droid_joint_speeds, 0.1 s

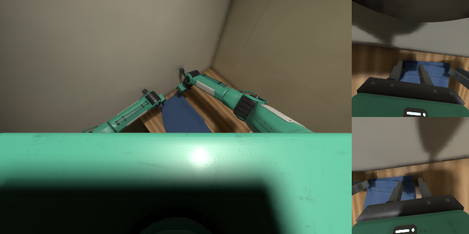R joints 46 10 -69 49 62 -51 -9, 678 -28 48, 16 35 -93, 66 -74 -16, 43. L joints 22 20 -52 82 15 -64 85, 579 115 42, 39 -6 -92, 54 -79 28, 45. Torso joints 891. Base. Head 0 66. Camera 116 0 858, 40 0 -91, 0 -100 0

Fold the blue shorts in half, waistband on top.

[-0.01, -0.07, 0.02, -0.17, 0.04, 0.06, -0.12, 0.61, -0.01, -0.02, 0.00, -0.09, -0.01, 0.08, -0.02, 0.59, 0.000, 0.000, 0.000, 0.00, 0.00, 0.00]
